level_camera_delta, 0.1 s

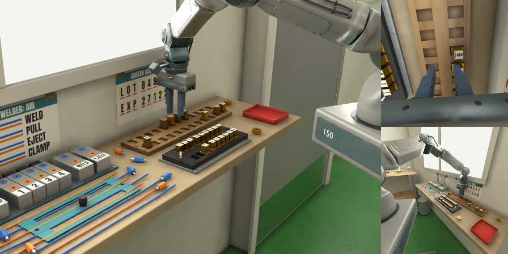R -30 499 1368, 0 100 -1, -80 0 59, 29. Base. Camera 1329, 1 37 93, 100 -3 0

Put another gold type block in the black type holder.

R488506525501500500500 B500500500
